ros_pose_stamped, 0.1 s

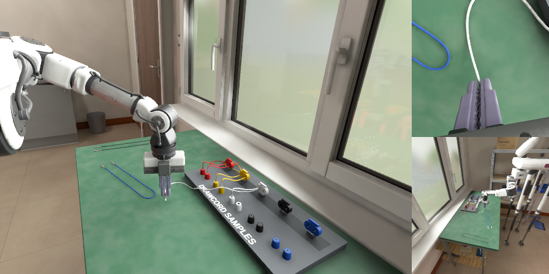R 575 129 42, 0 0 -100, 89 -46 0, 3. Base. Camera 320 -412 452, 55 75 -37, 81 -58 3
pose: {position: {x: 0.5749, y: 0.1291, z: 0.0422}, orientation: {x: 0.854, y: 0.521, z: -0.002, w: 0.001}}
gripper: {position: 0.0035}
base: {forward: 0.0000, left: 0.0000, turn_left: 0.000}

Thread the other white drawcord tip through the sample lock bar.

pose: {position: {x: 0.5753, y: 0.1282, z: 0.0424}, orientation: {x: 0.856, y: 0.517, z: -0.002, w: 0.001}}
gripper: {position: 0.0000}
